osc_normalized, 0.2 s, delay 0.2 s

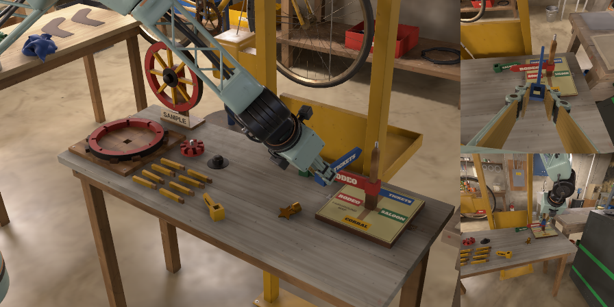R 680 -762 198, 65 -3 -76, -16 -98 -10, 31. Base. Camera -330 -1364 970, 64 57 -52, 64 -76 -5

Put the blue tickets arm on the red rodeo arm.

[0.216, -0.084, 0.163, -0.023, 0.065, 0.098, 0.77, 0.000, 0.000, 0.000]
